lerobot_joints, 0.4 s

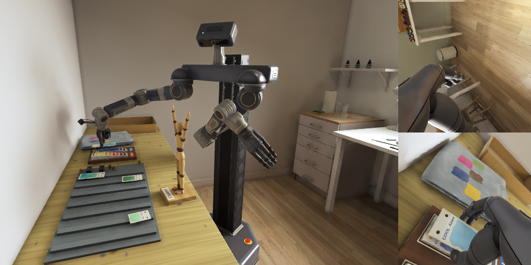R joints 77 78 -101 75 48 -98 123, 369 -595 65, -2 -3 -100, -52 -85 3, 51, tips 15 14 124, 24 80 125, 7 80 125, -10 41 62, -22 40 56. L joints -69 46 81 135 -95 -93 -35, 199 341 186, -70 29 -65, -58 -76 29, 96, tips 15 12 123, 21 -106 124, 4 -106 125, -13 -107 122, -28 -104 102. Torso joints 515. Base. Camera 1054 718 533, -74 -61 -27, -64 77 1
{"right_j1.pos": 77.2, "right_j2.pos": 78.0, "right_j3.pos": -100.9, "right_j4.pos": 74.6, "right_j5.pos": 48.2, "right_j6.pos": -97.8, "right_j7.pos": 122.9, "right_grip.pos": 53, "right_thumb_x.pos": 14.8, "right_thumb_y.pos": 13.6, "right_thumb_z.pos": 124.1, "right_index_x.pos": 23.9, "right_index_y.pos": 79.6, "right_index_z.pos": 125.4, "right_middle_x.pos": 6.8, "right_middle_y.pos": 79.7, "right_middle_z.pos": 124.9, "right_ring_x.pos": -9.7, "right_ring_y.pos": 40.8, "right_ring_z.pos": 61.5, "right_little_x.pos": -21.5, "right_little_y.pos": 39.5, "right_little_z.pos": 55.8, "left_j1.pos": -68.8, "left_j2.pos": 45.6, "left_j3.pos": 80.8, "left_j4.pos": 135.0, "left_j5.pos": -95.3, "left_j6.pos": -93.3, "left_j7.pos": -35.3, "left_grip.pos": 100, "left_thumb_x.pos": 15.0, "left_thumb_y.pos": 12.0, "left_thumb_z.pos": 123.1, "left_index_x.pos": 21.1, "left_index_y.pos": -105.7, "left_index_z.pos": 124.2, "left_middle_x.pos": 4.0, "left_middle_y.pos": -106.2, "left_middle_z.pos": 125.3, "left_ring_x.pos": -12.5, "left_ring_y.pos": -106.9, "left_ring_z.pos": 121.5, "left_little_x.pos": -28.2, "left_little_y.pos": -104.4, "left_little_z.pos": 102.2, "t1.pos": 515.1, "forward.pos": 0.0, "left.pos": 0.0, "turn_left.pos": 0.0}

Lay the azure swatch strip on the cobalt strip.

{"right_j1.pos": 77.4, "right_j2.pos": 77.5, "right_j3.pos": -101.1, "right_j4.pos": 74.5, "right_j5.pos": 47.7, "right_j6.pos": -97.1, "right_j7.pos": 123.2, "right_grip.pos": 38, "right_thumb_x.pos": 15.2, "right_thumb_y.pos": 17.6, "right_thumb_z.pos": 123.8, "right_index_x.pos": 23.7, "right_index_y.pos": 77.6, "right_index_z.pos": 125.3, "right_middle_x.pos": 6.8, "right_middle_y.pos": 77.8, "right_middle_z.pos": 124.5, "right_ring_x.pos": -9.7, "right_ring_y.pos": 40.9, "right_ring_z.pos": 61.4, "right_little_x.pos": -21.4, "right_little_y.pos": 39.5, "right_little_z.pos": 55.7, "left_j1.pos": -68.8, "left_j2.pos": 45.6, "left_j3.pos": 80.8, "left_j4.pos": 135.0, "left_j5.pos": -95.4, "left_j6.pos": -93.3, "left_j7.pos": -35.3, "left_grip.pos": 100, "left_thumb_x.pos": 15.0, "left_thumb_y.pos": 12.0, "left_thumb_z.pos": 123.1, "left_index_x.pos": 21.1, "left_index_y.pos": -105.7, "left_index_z.pos": 124.2, "left_middle_x.pos": 4.0, "left_middle_y.pos": -106.2, "left_middle_z.pos": 125.3, "left_ring_x.pos": -12.6, "left_ring_y.pos": -106.9, "left_ring_z.pos": 121.5, "left_little_x.pos": -28.2, "left_little_y.pos": -104.4, "left_little_z.pos": 102.2, "t1.pos": 515.1, "forward.pos": 0.1, "left.pos": 0.1, "turn_left.pos": 0.0}
